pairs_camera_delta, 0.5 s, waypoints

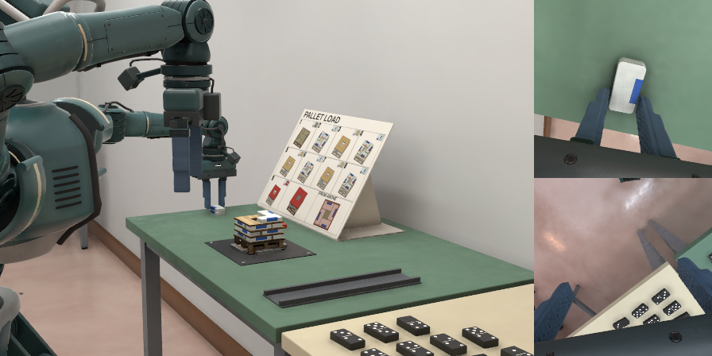R -108 -4 1040, 0 98 18, 5 -18 98, 110. L -141 68 2018, 0 98 18, -88 9 -47, 30. Base. Camera 456, 0 -98 -18

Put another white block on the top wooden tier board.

R: position x=+0 y=+0 z=+0 | L: position x=+0 y=-9 z=-2 rotation rx=+0.0 ry=+0.6 rz=+0.1 grip=-14 | base forward=+0 left=+0 turn_left=+0.0
